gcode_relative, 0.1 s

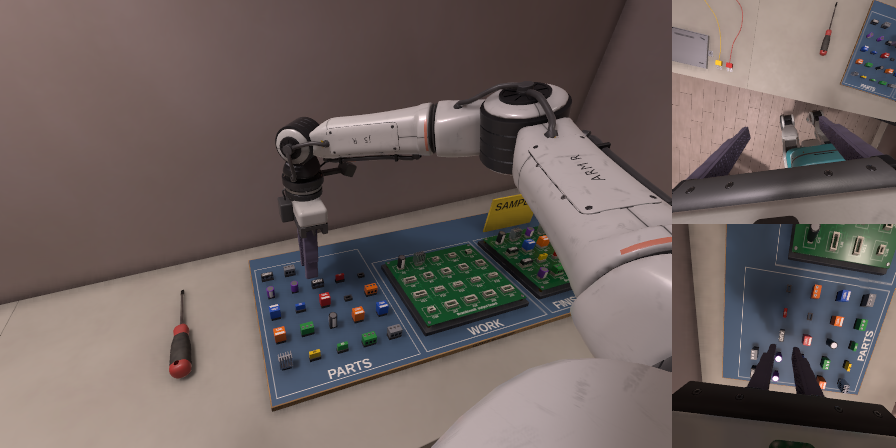R 535 -353 83, -1 0 -100, -91 41 0, 30. L 349 130 397, 0 0 -100, 0 -100 0, 128. Base. Head -42 34. Camera 135 -60 522, 61 -56 -57, -68 -74 0

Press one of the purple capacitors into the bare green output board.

T1 G91 G1 X9.3 Y17.6 Z-4.9
